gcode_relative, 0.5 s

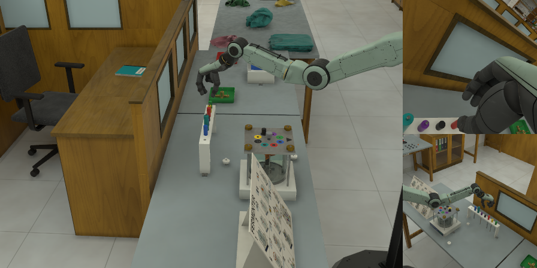R 582 -657 289, 4 -6 -100, 53 -85 7, 29, tips 19 32 149, 31 81 150, 8 80 150, -13 49 79. Base. Camera 1325 1107 1151, -32 -81 -49, -92 39 -3

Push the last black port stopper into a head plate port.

G91 G1 X0.0 Y-0.1 Z-46.9 A0.0 B0.0 C0.0 S28.8
